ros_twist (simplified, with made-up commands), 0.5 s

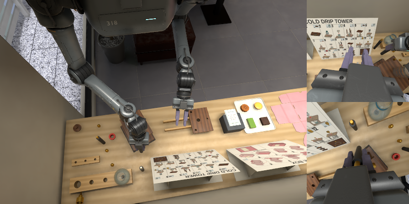R 419 -48 215, 28 -4 -96, -16 -99 0, 25. L 358 167 357, 79 -18 -59, -26 -96 -5, 26. Base. Camera 604 -8 1164, -42 7 -90, 15 99 0

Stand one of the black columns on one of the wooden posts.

right_twist: {linear: {x: -0.094, y: -0.047, z: 0.177}, angular: {x: -0.01, y: 0.02, z: 0.69}}
right_gripper: {position: 0.015}
left_twist: {linear: {x: 0.000, y: 0.000, z: 0.000}, angular: {x: 0.00, y: 0.00, z: 0.00}}
left_gripper: {position: 0.026}
cmd_vel: {linear: {x: 0.000, y: 0.000}, angular: {z: 0.000}}
